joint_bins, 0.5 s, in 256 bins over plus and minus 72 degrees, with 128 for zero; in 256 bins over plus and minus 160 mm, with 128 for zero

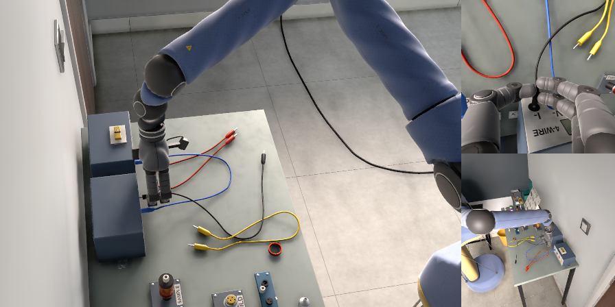R joints -17 114 0 105 -53 30 36, 625 -628 37, 10 28 -95, 13 95 29, 0, tips 0 -15 159, 15 6 159, -15 10 161. Torso joints 566. Base. Camera 882 181 1248, -31 -55 -77, -90 42 6

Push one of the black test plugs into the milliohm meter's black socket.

128 129 128 128 129 128 123 0 128 137 122 128 120 124 128 120 123 128 128 128 128
